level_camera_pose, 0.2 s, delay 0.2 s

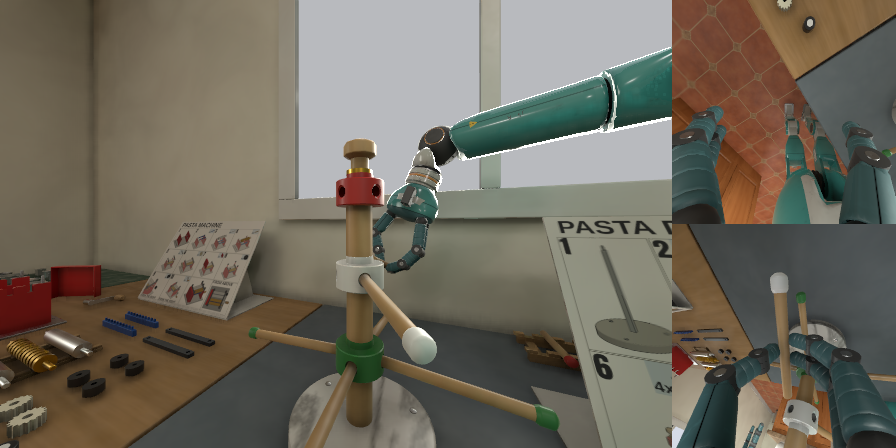R 93 69 407, -42 91 -4, 77 33 -55, 8, tips 0 -12 144, 12 12 146, -12 13 146. L -311 66 87, 1 100 0, 86 0 51, 126, tips 0 75 145, 12 -74 147, -12 -74 147. Base. Head -31 0. Camera 256, 0 0 100, 100 0 0
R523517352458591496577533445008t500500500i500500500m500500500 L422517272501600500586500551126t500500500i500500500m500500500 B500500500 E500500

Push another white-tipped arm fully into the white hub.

R506514348451587494587549500000t500505498i500496498m500497499
